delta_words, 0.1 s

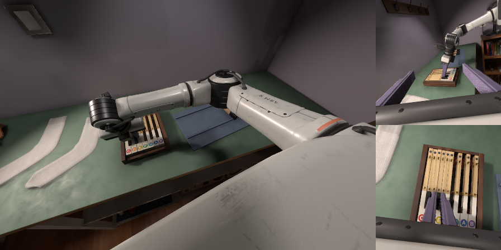R -230 442 312, -15 91 40, 93 -1 36, 10. L -458 240 82, 71 12 70, 68 13 -72, 128. Base. Head -27 50. Camera 501, 0 77 64, 100 0 0

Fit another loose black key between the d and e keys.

R right 1 open 15 L right 0 B500500500 E500500
